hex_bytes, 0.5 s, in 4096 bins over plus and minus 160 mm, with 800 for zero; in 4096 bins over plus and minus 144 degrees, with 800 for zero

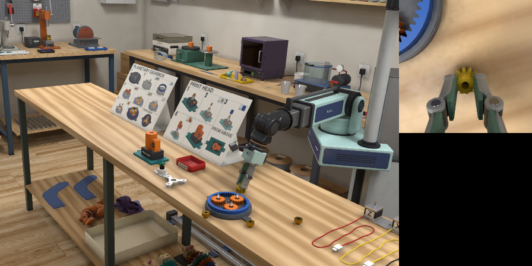R 191 672 1454, -30 95 -12, -38 0 93, 19. Base. Camera 707, 2 32 95, 100 -5 0

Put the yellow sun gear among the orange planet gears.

86C7D97328028007F9FFB800800800
